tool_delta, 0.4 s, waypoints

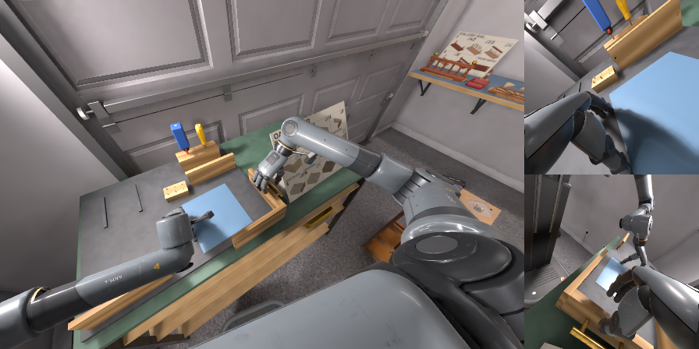R 31 512 397, 0 100 0, -81 0 -58, 40, tips 17 19 124, 26 75 125, 6 75 125, -15 75 121. L -271 605 276, 0 100 1, 65 1 -76, 90, tips 17 6 124, 28 -100 125, 6 -101 125, -17 -100 121. Base. Camera 633, 0 75 66, 100 0 0

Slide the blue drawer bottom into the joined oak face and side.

R500500500500500500499t500500500i500500500m500500500r500500500 L547512500500500500498t500498500i500500500m500500499r500500500 B500500500
